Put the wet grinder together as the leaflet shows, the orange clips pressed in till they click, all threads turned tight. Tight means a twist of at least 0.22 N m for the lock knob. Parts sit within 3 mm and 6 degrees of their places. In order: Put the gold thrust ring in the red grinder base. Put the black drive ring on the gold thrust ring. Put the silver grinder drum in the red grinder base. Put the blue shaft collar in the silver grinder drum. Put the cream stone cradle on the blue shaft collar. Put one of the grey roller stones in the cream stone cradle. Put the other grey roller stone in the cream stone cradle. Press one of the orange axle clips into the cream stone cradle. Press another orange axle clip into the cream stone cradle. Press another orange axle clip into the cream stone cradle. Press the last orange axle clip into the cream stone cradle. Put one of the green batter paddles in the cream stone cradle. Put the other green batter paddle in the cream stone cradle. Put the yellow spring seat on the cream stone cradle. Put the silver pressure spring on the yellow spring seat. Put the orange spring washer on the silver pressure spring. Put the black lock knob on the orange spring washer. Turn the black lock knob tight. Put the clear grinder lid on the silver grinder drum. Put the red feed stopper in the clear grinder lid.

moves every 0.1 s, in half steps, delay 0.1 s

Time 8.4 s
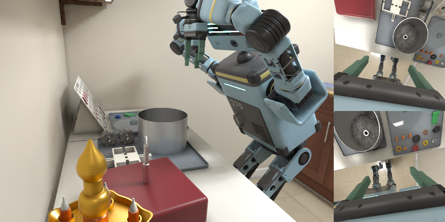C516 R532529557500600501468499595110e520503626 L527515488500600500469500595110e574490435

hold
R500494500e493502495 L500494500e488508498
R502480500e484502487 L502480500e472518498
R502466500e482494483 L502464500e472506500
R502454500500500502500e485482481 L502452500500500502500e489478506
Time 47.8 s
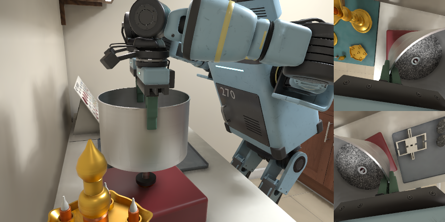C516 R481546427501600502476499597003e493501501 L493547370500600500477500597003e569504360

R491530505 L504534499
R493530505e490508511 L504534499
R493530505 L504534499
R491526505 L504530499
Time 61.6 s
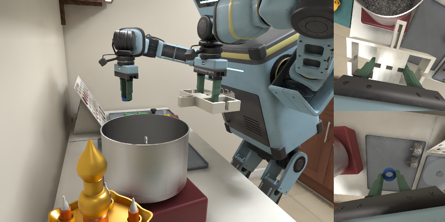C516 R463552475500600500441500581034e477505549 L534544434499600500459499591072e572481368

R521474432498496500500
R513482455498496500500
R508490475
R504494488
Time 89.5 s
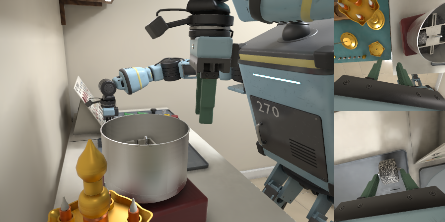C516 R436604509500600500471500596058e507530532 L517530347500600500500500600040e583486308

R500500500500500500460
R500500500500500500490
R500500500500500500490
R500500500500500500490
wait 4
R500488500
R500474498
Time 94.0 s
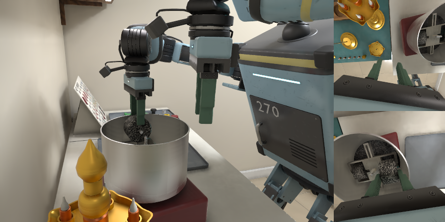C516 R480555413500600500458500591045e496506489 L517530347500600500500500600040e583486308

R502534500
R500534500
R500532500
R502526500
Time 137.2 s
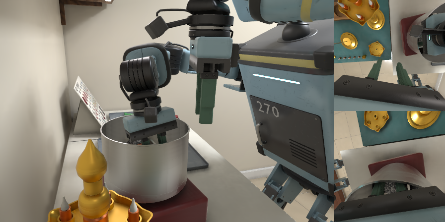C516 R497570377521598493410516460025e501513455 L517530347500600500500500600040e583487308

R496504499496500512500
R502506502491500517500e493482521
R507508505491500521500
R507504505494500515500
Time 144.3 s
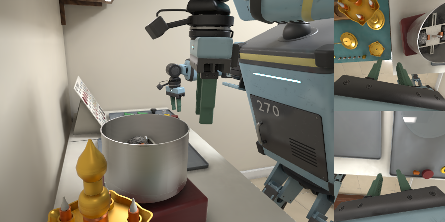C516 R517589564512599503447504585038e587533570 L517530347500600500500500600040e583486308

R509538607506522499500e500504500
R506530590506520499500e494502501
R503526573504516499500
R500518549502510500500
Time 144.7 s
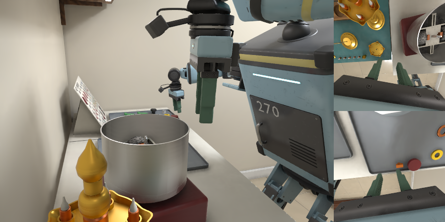C516 R520598588514599504464501593038e586533570 L517530347500600500500500600040e583486308

R500510528502506500500
R500504514
R499500504502502500500
hold
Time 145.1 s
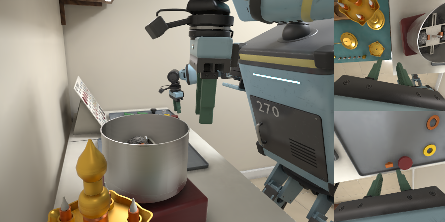C516 R520600594514599504468500595038e585533570 L517530347500600500500500600040e583486308

hold
hold
R500508500500500500493
R500518500
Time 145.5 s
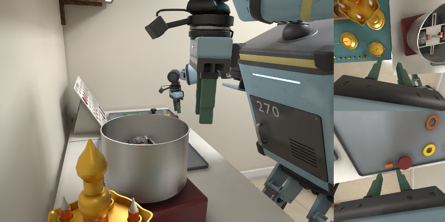C516 R520601594514599505469500595038e585533570 L517530347500600500500500600040e583486308

R500532502
R500542502e496514497
R500542502500502500500
R500536502
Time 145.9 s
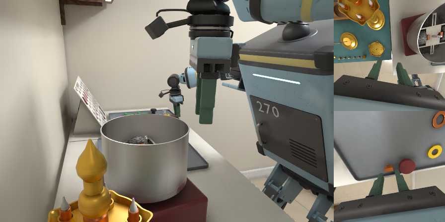C516 R520608594515599505469500595031e584535570 L517530347500600500500500600040e583487308

R500526500
R502518498
R500510500
R500504500
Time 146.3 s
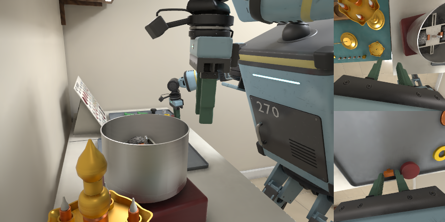C516 R521613595515599505469500595031e582536570 L517530347500600500500500600040e583487308

hold
R500500500500500502468
hold
R500500500500500500500
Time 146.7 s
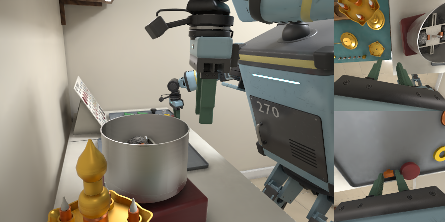C516 R521614595514599504469500595031e583536570 L517530347500600500500500600040e583487308

hold
hold
hold
hold
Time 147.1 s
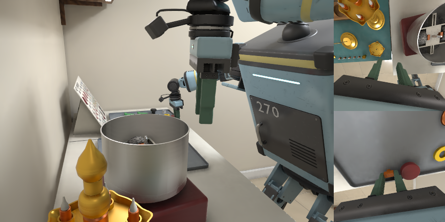C516 R520614594514599505469500595025e583536570 L517530347500600500500500600040e583487308

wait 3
R500490500
R500476498
R499462484500496500500
R493450465498490498500e512494500
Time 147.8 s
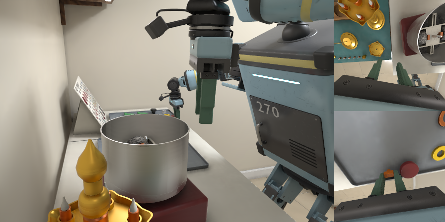C516 R520611594514599505469500595024e583535570 L517530347500600500500500600040e583487308

R488450435499484496500
R482454410499476496500
R480456396499472496500e489490502
R481456392497472495500e479496505
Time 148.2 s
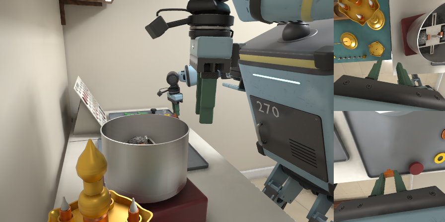C516 R518600581515599506458501591024e585533570 L517530347500600500500500600040e583487308

R481456390497472495500e467494505
R481456390497472493500e457492503
R479454391497472495500e445490501
R479454391497472495500e436488498
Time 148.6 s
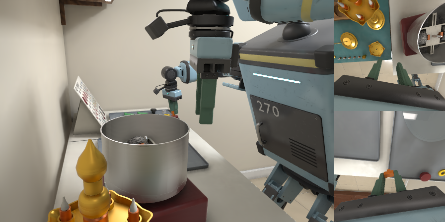C516 R513591557517598508439504580024e578531571 L517530347500600500500500600040e583486308

R481456390497472495500e426486494
R479456391497472495500e417482489
R479454391497472495500e408480481
R481454392497472493500e402474476
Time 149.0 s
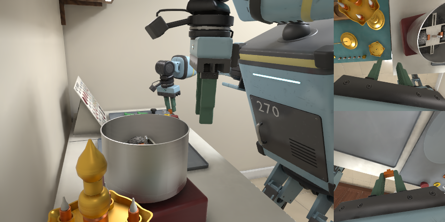C516 R507579530518598511422507562024e557527569 L517530347500600500500500600040e583486308

R481456392497472493500
R480456394499472496500
R478454393499472496500
R479456391497474495500
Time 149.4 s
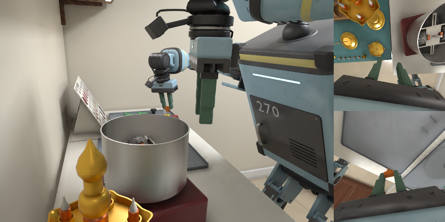C516 R503570509519597513412511546024e540522562 L517530347500600500500500600040e583486308

R479456391497474495500e406458428
R480456394497472495500e415454420
R478454393496472497500
R479456391498472498500
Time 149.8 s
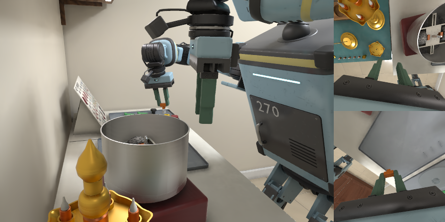C516 R498561485520597516405515526024e519512546 L517530347500600500500500600040e583486308

R479456391499472496500
R479456391497472495500e449462397
R478456393497472495500e460454392
R478456393498472498500e471450388
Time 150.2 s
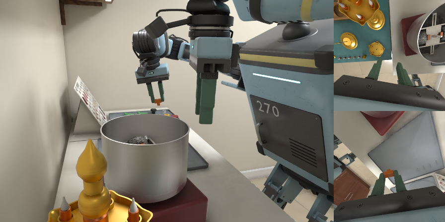C516 R493551461519596518402519505024e505504524 L517530347500600500500500600040e583486308

R479458391498472498500e482450386
R477464391496472497500e492452385
R475482389496470497500e494474382
R475506389498470498500e495504380
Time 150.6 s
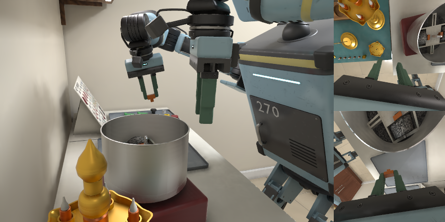C516 R488541437518596521404522483024e500493499 L517530347500600500500500600040e583486308

R476528393498472498500e498520384
R479542404496474497500e504524397
R486558435496482499500e500532433
R493568470500492500500
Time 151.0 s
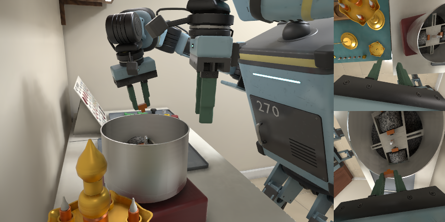C516 R482547412516596523411524461024e500498470 L517530346500600500500500600040e583487308

R495550491
R498534500
R500516502
hold
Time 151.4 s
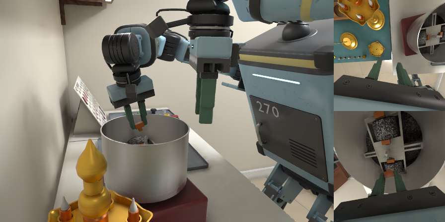C516 R482557409516596524412524460024e499502469 L517530347500600500500500600040e583487308

R500500500
hold
hold
R496504510498500502500
R493508519
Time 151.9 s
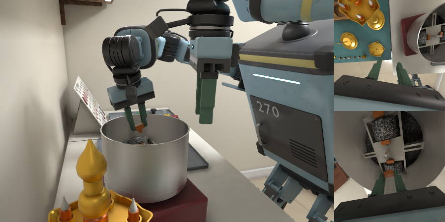C516 R481558410515596523412523460024e498502470 L517530346500600500500500600040e583487308

R487512532497500504500
R481518542497500508500
R481522546497500508500e492502549
R483526542497500506500e495502546
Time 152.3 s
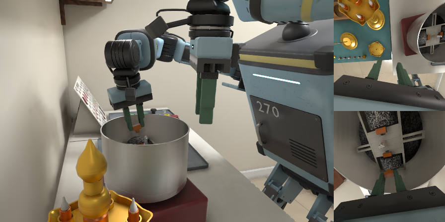C516 R479561417511597521411519459024e497503477 L517530347500600500500500600040e583487308

R490530525e496508526
R496534510500500502500
R498528500
R500522498
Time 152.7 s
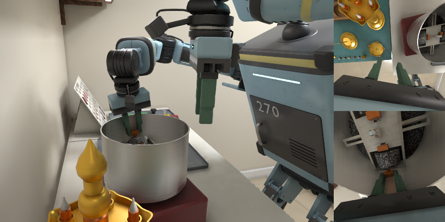C516 R477568422509598520410517459024e496506483 L517530347500600500500500600040e583486308

R497510495
R493502495
R495502495497500504500
R498504498494500511500
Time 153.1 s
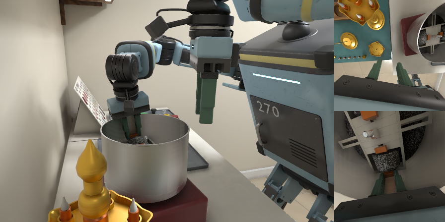C516 R476570421508598520410516459024e496507483 L517530347500600500500500600040e583486308

R504506503491500519500
R509506506491500521500
R508504503494500513500
hold
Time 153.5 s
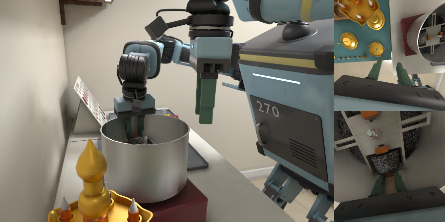C516 R477571422495599514409502458024e496505488 L517530347500600500500500600040e583486308

hold
hold
R502508500496500497500
R502518500492500497500
